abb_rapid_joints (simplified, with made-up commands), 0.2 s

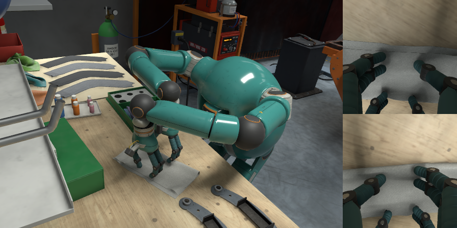R joints 131 31 -82 87 -77 84 157, 476 87 25, 5 6 -100, -28 96 4, 44, tips 0 -31 146, 12 30 147, -12 30 147. L joints 120 50 -75 78 -78 98 -19, 568 114 25, -8 2 -100, 28 -96 -4, 44, tips 0 31 145, 12 -30 147, -12 -30 147. Torso joints 374. Base. Camera 978 697 654, -56 -66 -51, -79 61 7
T_ROB_R: MoveAbsJ [130.9,31.5,-81.5,87.0,-76.8,83.6,157.0], v10, fine, tool0;
T_ROB_R: g_MoveTo 44.4;
T_ROB_R: Set_thumb [0.0,-31.4,145.5];
T_ROB_R: Set_index [11.5,30.1,146.5];
T_ROB_R: Set_middle [-11.5,30.1,146.6];
T_ROB_L: MoveAbsJ [119.8,50.1,-75.1,78.0,-78.3,98.2,-18.6], v10, fine, tool0;
T_ROB_L: g_MoveTo 44.2;
T_ROB_L: Set_thumb [0.0,31.1,145.3];
T_ROB_L: Set_index [11.5,-30.1,146.6];
T_ROB_L: Set_middle [-11.5,-30.2,146.6];
Set_torso [374.0];
Set_base [0.0,0.0,0.0];

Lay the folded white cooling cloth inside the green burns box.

T_ROB_R: MoveAbsJ [130.6,31.6,-81.7,87.2,-77.1,83.3,157.0], v20, fine, tool0;
T_ROB_R: g_MoveTo 44.2;
T_ROB_R: Set_thumb [0.0,-30.9,145.5];
T_ROB_R: Set_index [11.5,29.9,146.5];
T_ROB_R: Set_middle [-11.5,29.7,146.6];
T_ROB_L: MoveAbsJ [119.4,50.2,-75.2,78.5,-78.4,97.9,-18.2], v20, fine, tool0;
T_ROB_L: g_MoveTo 44.1;
T_ROB_L: Set_thumb [0.0,31.3,145.3];
T_ROB_L: Set_index [11.5,-30.3,146.6];
T_ROB_L: Set_middle [-11.5,-29.8,146.6];
